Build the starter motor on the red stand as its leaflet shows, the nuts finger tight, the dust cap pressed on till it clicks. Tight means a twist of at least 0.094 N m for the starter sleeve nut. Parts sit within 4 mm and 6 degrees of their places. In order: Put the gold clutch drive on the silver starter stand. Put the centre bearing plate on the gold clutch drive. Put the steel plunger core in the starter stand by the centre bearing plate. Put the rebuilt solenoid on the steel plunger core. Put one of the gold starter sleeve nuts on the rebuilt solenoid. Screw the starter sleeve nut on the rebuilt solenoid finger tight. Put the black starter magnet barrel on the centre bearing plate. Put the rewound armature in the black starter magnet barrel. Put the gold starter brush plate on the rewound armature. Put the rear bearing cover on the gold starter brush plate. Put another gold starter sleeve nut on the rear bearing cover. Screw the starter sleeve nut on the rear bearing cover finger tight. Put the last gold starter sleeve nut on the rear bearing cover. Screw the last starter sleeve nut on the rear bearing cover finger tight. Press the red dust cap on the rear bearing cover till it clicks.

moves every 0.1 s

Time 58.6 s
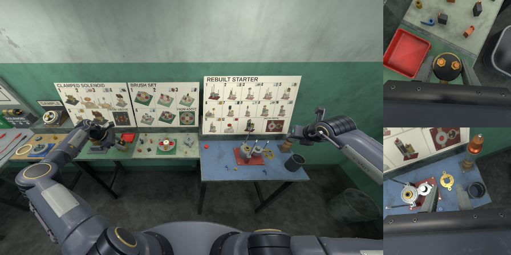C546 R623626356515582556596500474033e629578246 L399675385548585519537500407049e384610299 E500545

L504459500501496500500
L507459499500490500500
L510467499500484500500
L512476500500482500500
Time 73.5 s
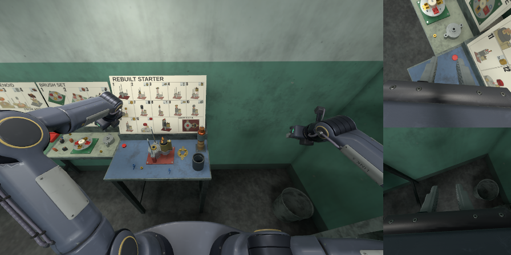C546 R623626356515582556596500474033e628578247 L394630377452584528550500586036e419550290 E500545

L448518502501516500500
L450522502501515501500
L453528501501515501500
L457533501501516500500
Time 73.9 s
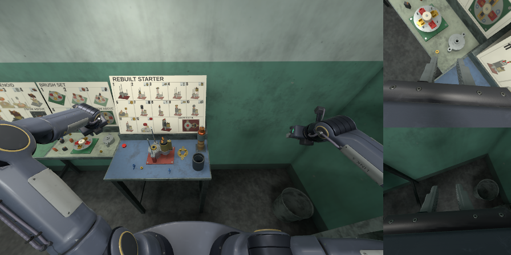C546 R623626356515582556596500474033e628578247 L375640379459583538568500573036e410554288 E500545

L462539501501516500500
L468544501501515501500
L478549502501515501500
L483553501501514501500
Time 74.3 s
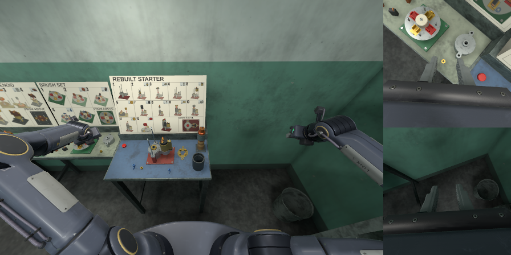C546 R623626356515582556596500474033e628578247 L363659380468582546582500557036e399565289 E500545

L490551500501510500500
L494546500501506500500
L498536499
L500521499500501500500
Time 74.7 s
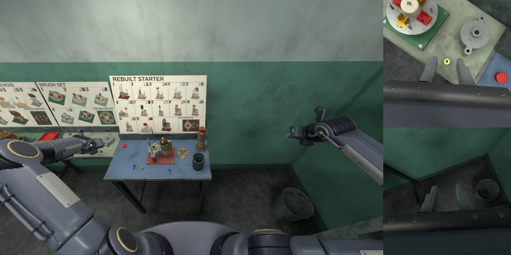C546 R623626356515582556596500474033e629578247 L360677380471582549587500550036e393576294 E500545

L501508499
hold
hold
hold
L498504503
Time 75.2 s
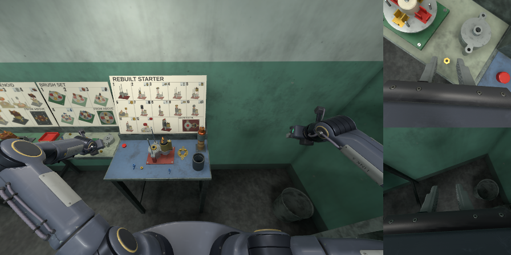C546 R623626356515582556596500474033e628578247 L360678380471582549587500550036e393577295 E500545

L496510507
L495517508
L495519507
L497515503
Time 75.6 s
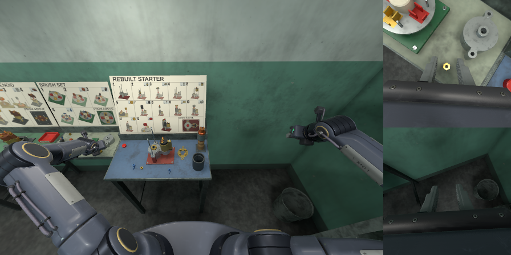C546 R623626356515582556596500474033e628578247 L359685383472582549587500550036e392583298 E500545

L499508500
hold
L500500499501499500500
hold
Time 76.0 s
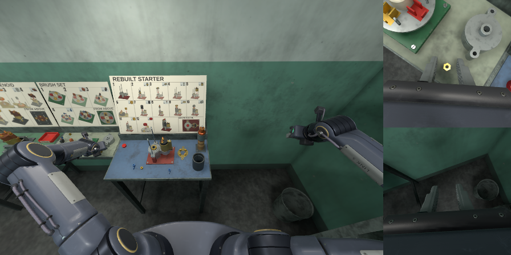C546 R623626356515582556596500474033e628578247 L358687383471582550586500551036e392585299 E500545

L500499499500500500464
hold
hold
hold
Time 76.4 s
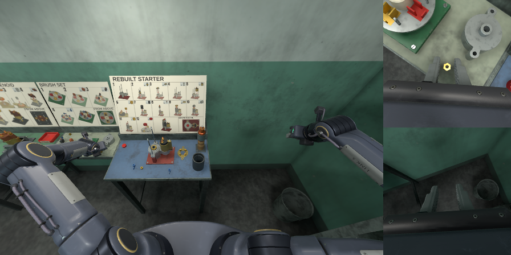C546 R623626356515582556596500474033e628578247 L358687383471582549586500550019e392585299 E500545

hold
hold
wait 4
L500494500
L501486499
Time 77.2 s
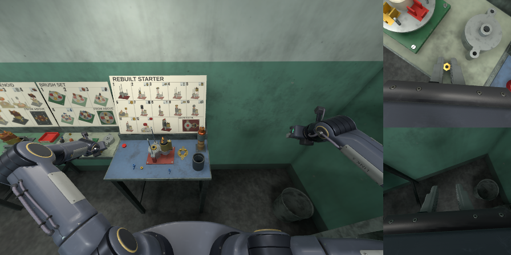C546 R623626356515582556596500474033e628578247 L358686383471582549586500550012e392584299 E500545

L501474499
L501463499
L503453499
L506447498500501500500
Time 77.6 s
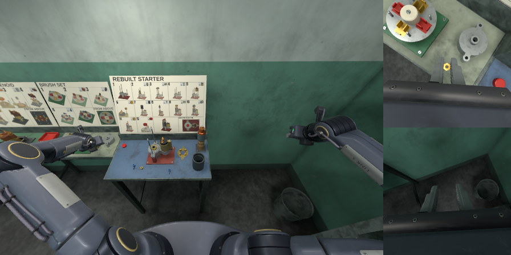C546 R623626356515582556596500474033e628578247 L359675383471582549586500551012e392577293 E500545

L510445498
L516447497500502500500
L523451498
L530454496500502500500
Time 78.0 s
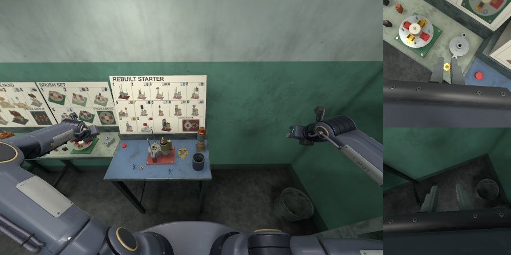C546 R623626356515582556596500474033e628578247 L364653383472582550587500549012e396565285 E500545

L538460496500502500500
L544466494500502500500
L548476494500502499500
L551482494500502499500
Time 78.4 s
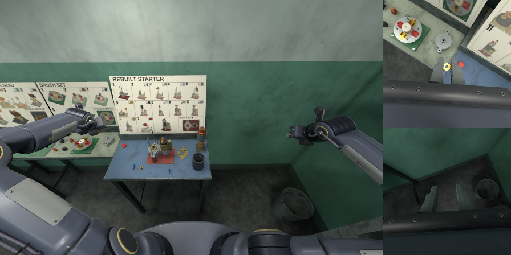C546 R623626356515582556596500474033e628578247 L382637380473582551589500546012e404555280 E500545

L553489493500502500500
L556492493500502500500
L555496493
L555497493499502500500
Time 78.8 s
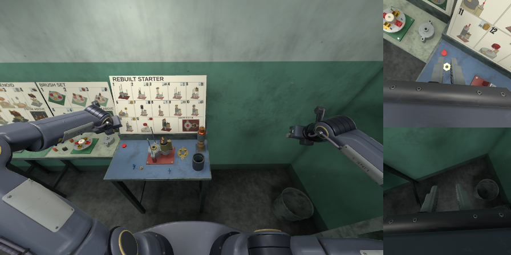C546 R623626356515582556596500474033e628578247 L405633378475582552590500544012e412549278 E500545

L555497493500502500500
L555497493500502500500
L555498493500502499500
L555499493500502499500
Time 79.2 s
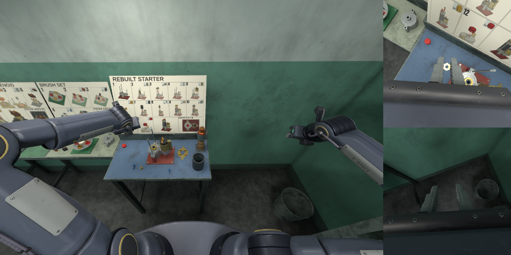C546 R623626356515582556596500474033e628578247 L428632375476582552591500542012e417547280 E500545

L555500493500502500500
L555500493500502500500
L554501494
L551505494500501500500
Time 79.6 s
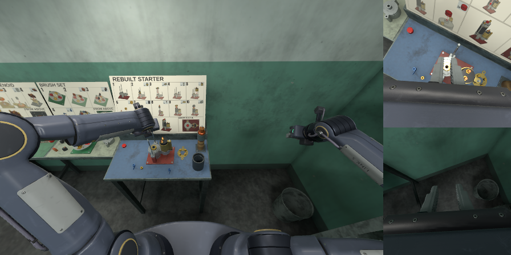C546 R623626356515582556596500474033e628578247 L451633372477582553592500540012e423547286 E500545

L537516495500501500500
L521525496
L507524498
L502517499
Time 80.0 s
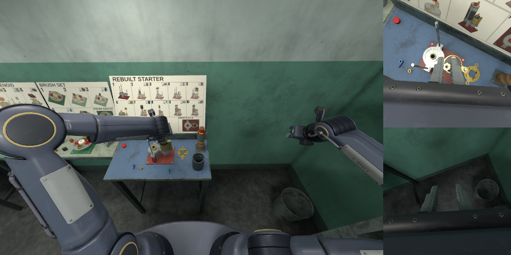C546 R623626356515582556596500474033e628578247 L461640371477582553592500539012e427549294 E500545

L499509499
hold
hold
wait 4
L499499500
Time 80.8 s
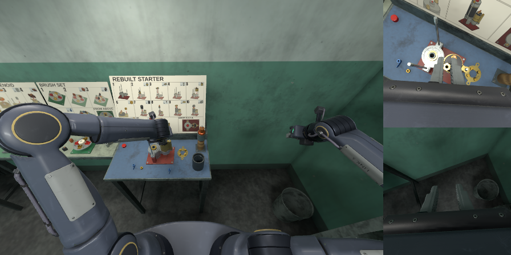C546 R623626356515582556596500474033e628578247 L461643371478582553592500539012e428550296 E500545

hold
hold
hold
L506500501
L513501504
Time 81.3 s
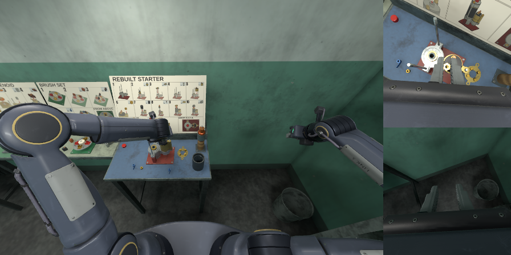C546 R623626356515582556596500474033e628578247 L462643372478582553592500539012e428550296 E500545

L521504508
L522506509
L519507507
L511507504500500499500
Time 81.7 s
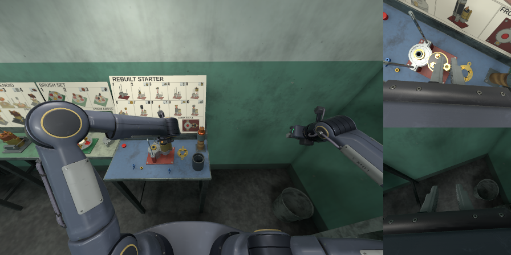C546 R623626356515582556596500474033e628578247 L471645375477582553592500539012e433554303 E500545

L505507501
L501506500
L500506499
L499505499
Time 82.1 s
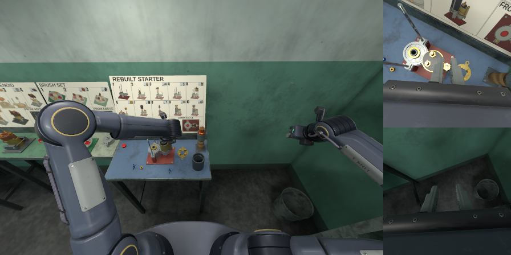C546 R623626356515582556596500474033e628578247 L472648376478582553592500539012e435555305 E500545

L499504499
L498503499
hold
hold
L499502499500500500510
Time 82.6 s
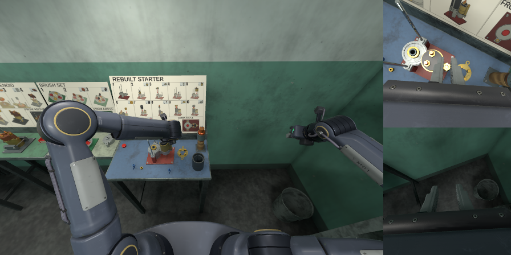C546 R623626356515582556596500474033e628578247 L472649376478582553592499539012e435555306 E500545

L499502499500500500509
hold
L498500499
L498498499496500499500
